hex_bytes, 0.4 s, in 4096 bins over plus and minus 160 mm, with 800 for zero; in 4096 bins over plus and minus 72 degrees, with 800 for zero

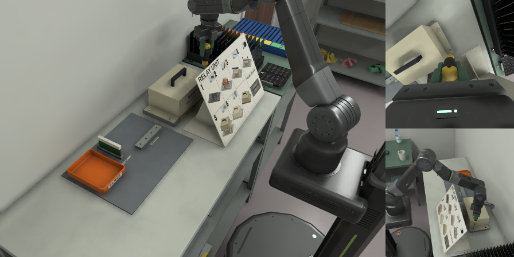R 95 733 1284, 0 100 0, 82 0 57, 31. Base. Camera 934, 4 68 74, 100 -5 0

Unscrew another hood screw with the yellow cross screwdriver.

7FF80A8408007FF8C6CCB800800800
